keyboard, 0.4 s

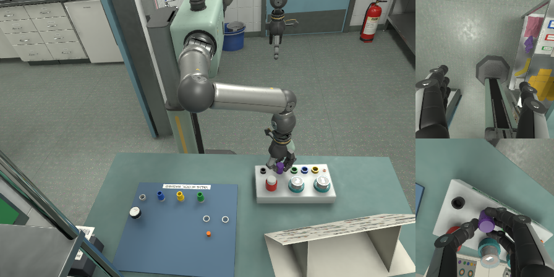R 172 859 667, 1 100 1, 87 -1 49, 23, tips 0 -18 144, 23 9 143, 0 23 147, -23 9 143. L 255 710 1288, 0 100 0, -14 0 -99, 126, tips 0 76 145, 23 -74 147, 0 -74 147, -23 -74 147. Base. Camera 945, -9 71 70, 99 12 0

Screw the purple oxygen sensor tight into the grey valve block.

R> s1 e22 x15
